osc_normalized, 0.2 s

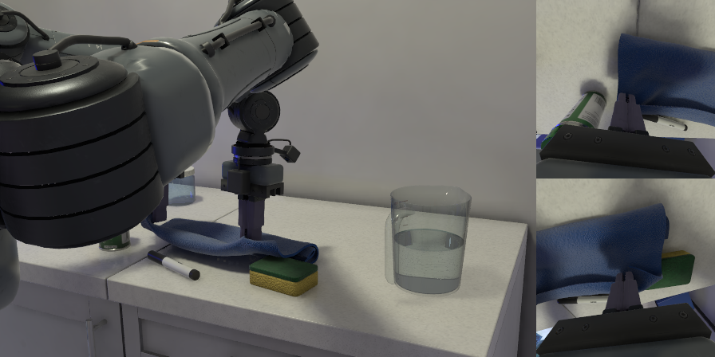R 601 -66 62, -8 1 -100, -17 -99 0, 4. L 639 155 61, -8 2 -100, -17 -98 0, 4. Base. Camera -253 -539 398, 86 44 -24, 45 -89 -2

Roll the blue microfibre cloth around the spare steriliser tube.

[-0.005, 0.001, 0.000, 0.000, 0.006, 0.000, 0.37, -0.005, 0.001, -0.003, -0.001, 0.010, -0.002, 0.37, 0.000, 0.000, 0.000]
